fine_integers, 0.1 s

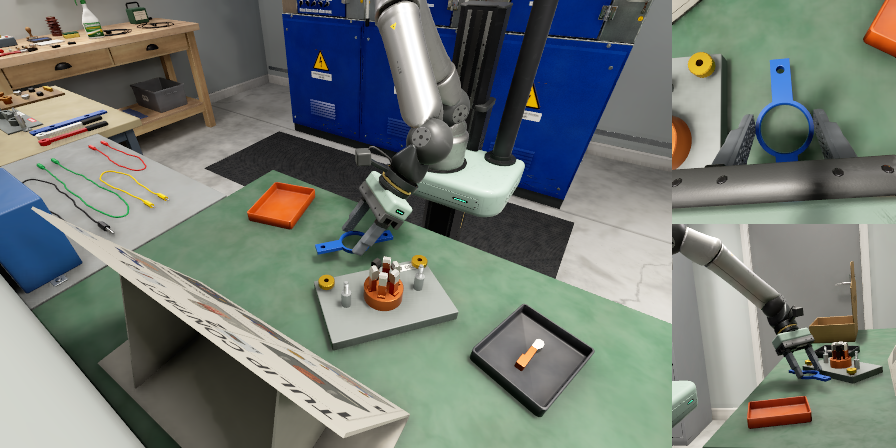R 556 41 43, 46 -37 -81, -62 -78 0, 59. Camera 993 332 486, -63 -48 -62, -59 80 -2
55633,4095,4302,26487,-9216,8667,5933

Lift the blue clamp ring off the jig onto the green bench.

55576,4184,2203,26476,-9217,8658,4932
